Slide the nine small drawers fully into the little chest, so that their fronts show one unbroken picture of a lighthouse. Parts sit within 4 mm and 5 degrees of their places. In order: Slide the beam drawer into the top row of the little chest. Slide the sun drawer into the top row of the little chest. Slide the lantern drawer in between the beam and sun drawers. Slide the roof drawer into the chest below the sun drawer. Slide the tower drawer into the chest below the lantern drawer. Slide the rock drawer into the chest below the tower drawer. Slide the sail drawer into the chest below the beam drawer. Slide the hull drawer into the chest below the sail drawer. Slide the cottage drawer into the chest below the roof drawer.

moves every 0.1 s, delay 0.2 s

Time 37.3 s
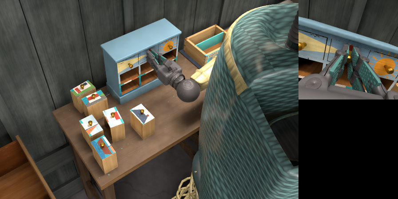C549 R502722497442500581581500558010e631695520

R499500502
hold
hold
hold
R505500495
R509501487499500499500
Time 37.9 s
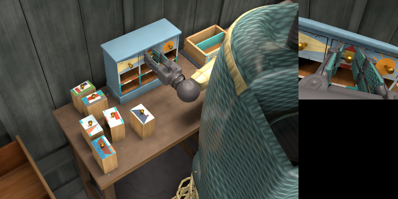C549 R502722497441500581581501559032e630695520

R507504477492500494500
R501506470484499489500
R495508467478499485500
R491509469476499483500
R490510471476499482500
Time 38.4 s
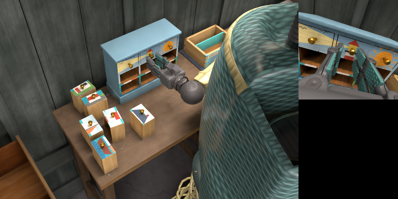C549 R505724486442520579581501559033e628699518

R490510470475499482500
R491509469475499482500
R491509467475499482500
R491509467475499481500e469511489
R491509467475499481500e465492498
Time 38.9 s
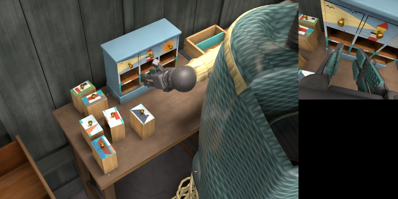C549 R500729470456569557580502560033e614706514

R491508467475500481500e463472507
R492507469476500481500e464463510
R493505472478500482500e469464509
R494504476481500485500e474469506
R495503483486500489500e483478504
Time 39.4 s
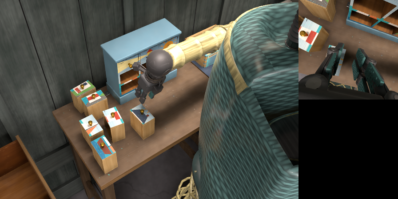C549 R495733452485597519580500561033e595694516

R497503490491500493500e490487502
R499502496e496494501
hold
hold
hold
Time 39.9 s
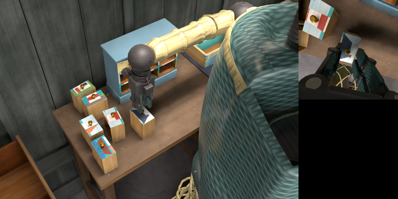C549 R493734445500600501579500561033e590687516

hold
hold
R500510499
R500521499499500500500
R500524499
R500520500
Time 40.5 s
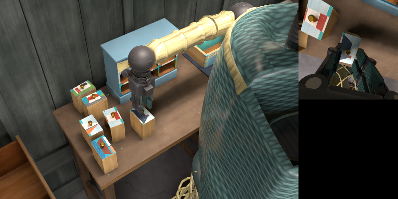C549 R493739445500600500580500561033e590689516

R500514500
R500509499
hold
hold
R500501500500500500490
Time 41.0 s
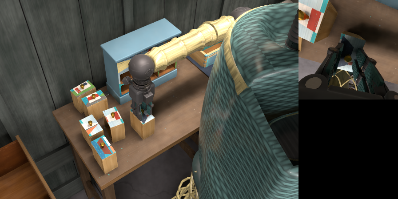C549 R493745445500600500580500561033e591692515

R500501500500500500490
R500501500500500500469
hold
hold
hold
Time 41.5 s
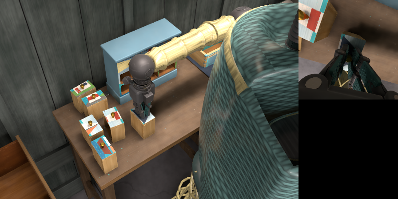C549 R494745445500600500580500561010e591692515

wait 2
R500494501500499500500
R502486503502497501500
R508482510507489503500e505481509
R515483517512481506500e513472514
R519487521515477507500e518467516
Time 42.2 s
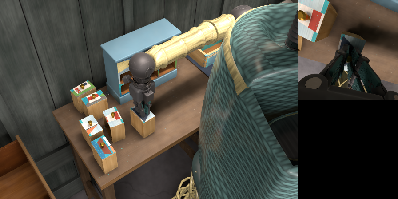C549 R494742446499600502577500564010e592687517

R520491521517476506500e520467516
R520495521518476506500
R519499520519476506500
R521501519520477506500
R521503517520478506500
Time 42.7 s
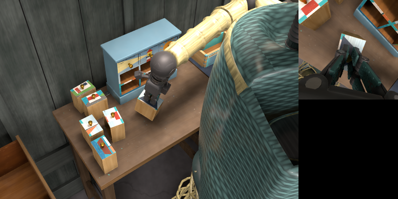C549 R504737457479594528544483588010e603670525

R521506516521480506500
R522508515522481506500
R523509515523483506500
R523509515524485505500
R524508515526487505500
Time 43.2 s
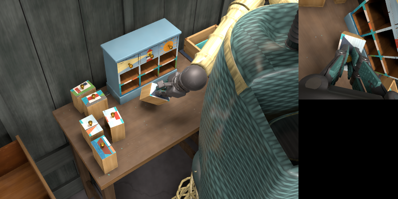C549 R516740466454574549512451586010e613658529

R524506515528489505500
R525503516529492503500
R524500518530496502500
R523497520530499501500
R521494521530502500500e492515497
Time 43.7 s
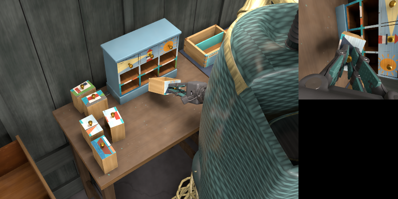C549 R530743475436540566502415553010e609656529

R517491520527505499500e513524500
R514491518522506499500e529530500
R510493513515505499500e532527499
R505496508509504499500e527521499
R501498503505502499500e515513499
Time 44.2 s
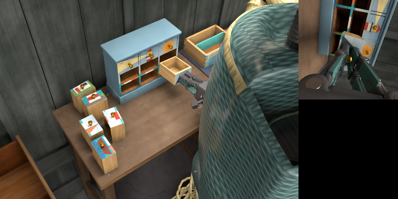C549 R540739486440505580502400508010e616667528

hold
R500499500
hold
R499500501
R498499502e505501500
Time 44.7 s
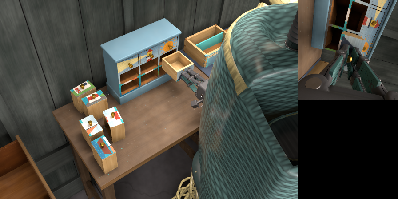C549 R540738487442501581501400501010e620670528

R496498504501500501500e511504500
R496499506e513506499
R495499506e513505500
R494499508e515504500
R493500510e515504499
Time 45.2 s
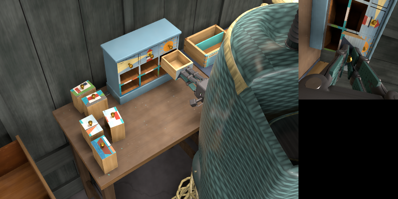C549 R539738489442500582502400501010e625672528

R492500511e517507498
R491500512e522511497
R490500514e522510497
R489499517e513502499
R484499521e504496501
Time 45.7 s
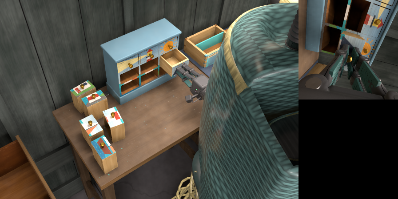C549 R534738495442500582501400501010e635676526

R481499526e497491502
R481500527
R483500524
R487499517
R492499510
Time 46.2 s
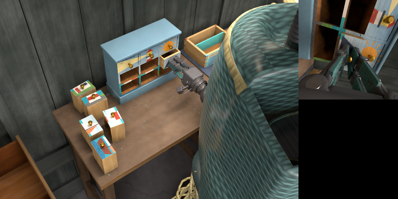C549 R525738508442499581502400500010e635672527

R496500504
hold
hold
R498499503500500500523
hold
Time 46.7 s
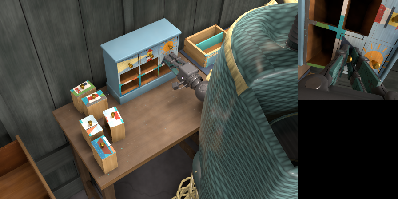C549 R523738511442500581502400501010e634672528

hold
R498501503
hold
hold
hold
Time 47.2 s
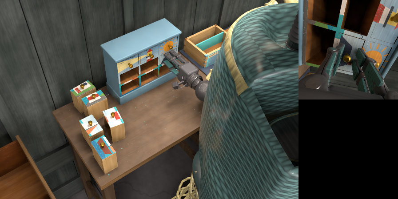C549 R523738511442499581502400500032e634671528

hold
R503502495
R506502487498500498500
R497500474492501495500
R484498463486503491500
R472498460481504488500
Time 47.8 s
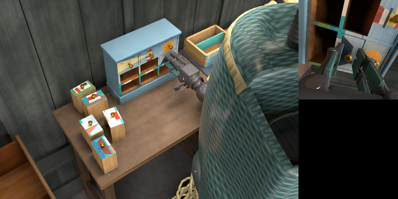C549 R524738508442503581500400503033e633672527

R465499462479503487500
R463499462478503487500
R464498462478503487500
R463497462477502487500e463515491
R463498462477502487500e462518488
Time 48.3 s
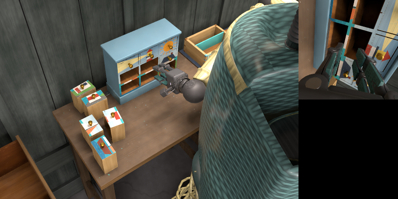C549 R508737487452544576479410539033e614679525

R464498462477502487500
R464497461476502487500
R465497461476501487500
R465497461476501487500
R464497461476501487500e456501483
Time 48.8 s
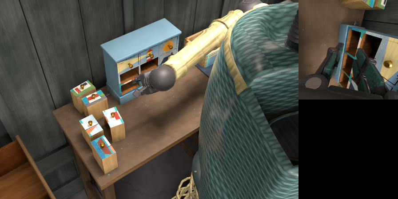C549 R488736466471582550463442573033e592687517

R465497462476501487500e457498482
R468497465478501488500
R474499470481501490500e469504482
R482500480487501493500e478496490
R489499489492501496500e486491496
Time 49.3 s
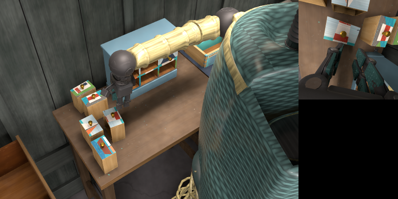C549 R470734446494599511456488589033e570690507

R495500494e494494499
R499500499499500500500
R501500500
hold
R500502500
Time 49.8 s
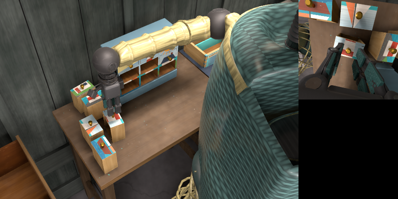C549 R465734441500600500457500590033e566687505

R499510500
R498518499500499500500
R498520499
R498518500
R499513500
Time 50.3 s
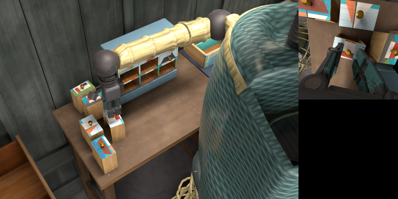C549 R465739441500600500456500590033e567689505

R500508500
hold
hold
R500499500500500500467
hold
